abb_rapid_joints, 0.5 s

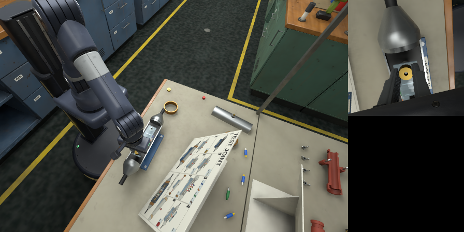R joints 17 29 95 0 56 -120, 457 -122 106, 0 0 -100, -98 -21 0, 21. Torso joints 455. Base. Camera 680 -304 785, -23 51 -83, 86 51 8
MoveAbsJ [17.2,29.3,94.6,0.2,56.1,-119.7], vmax, fine, tool0;
g_MoveTo 21.2;
Set_torso [454.7];
Set_base [0.0,0.0,0.0];

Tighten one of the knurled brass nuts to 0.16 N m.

MoveAbsJ [17.1,29.3,94.5,0.1,56.1,-56.1], vmax, fine, tool0;
g_MoveTo 11.3;
